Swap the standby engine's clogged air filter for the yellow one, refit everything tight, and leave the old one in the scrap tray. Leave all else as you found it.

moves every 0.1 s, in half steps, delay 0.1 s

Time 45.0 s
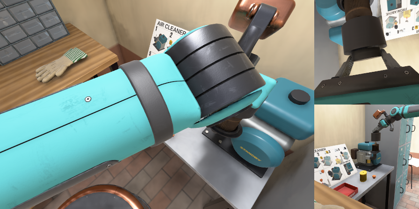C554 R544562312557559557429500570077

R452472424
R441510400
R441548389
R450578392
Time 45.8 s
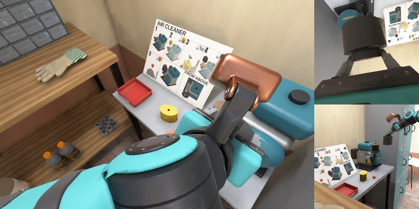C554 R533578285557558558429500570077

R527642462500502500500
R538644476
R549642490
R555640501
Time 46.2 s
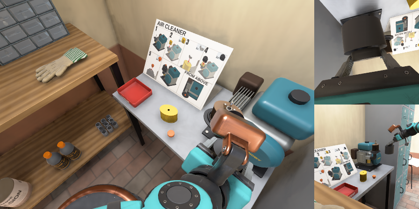C554 R538600281557558558429500571077

R559638511
R561636518
R557630521
R549622521
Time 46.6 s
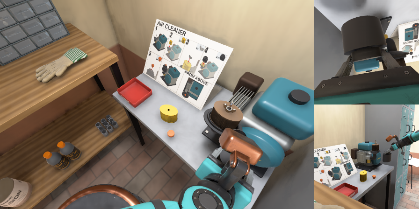C554 R548621284557558558429500571077

R536600515
R520576508
R509544502
hold
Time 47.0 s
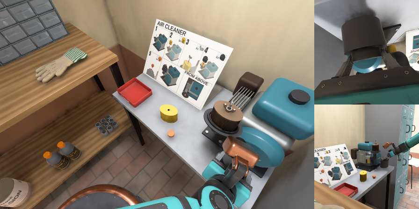C554 R553635286557559557429500571077

hold
hold
hold
R498506500
R498516500
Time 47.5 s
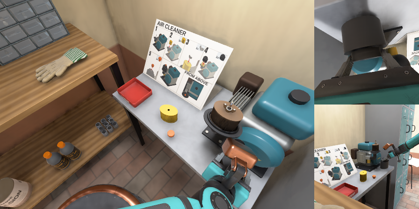C554 R553637286557559557429500571077

R498522500
R498522500
hold
hold
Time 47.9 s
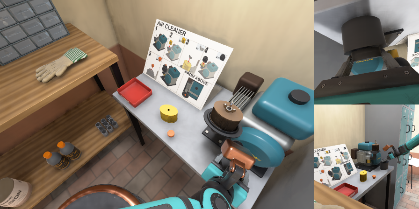C554 R553640286557559557429500571077

hold
hold
R498500498500500500517
hold
hold
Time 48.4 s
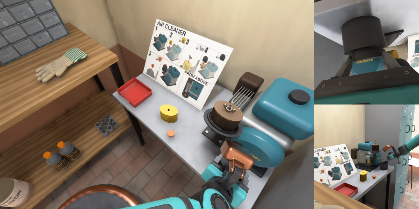C554 R553641286557559557429500571094

hold
R496494499
R491482494
R483466487
R479452478496506503500
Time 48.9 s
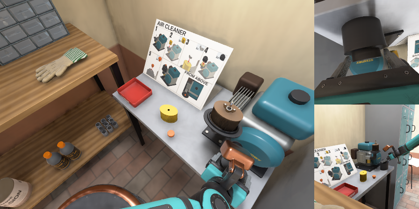C554 R552640286557559557429500571094

R476446474495512505500
R474442473493516507500
R474442473492520510500
R474438471492520510500
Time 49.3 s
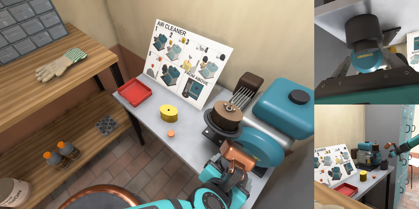C554 R549632282559562553433500575094

R474436471492522510500
R474436471492522510500
R472432471492524510500
R469420467491528514500
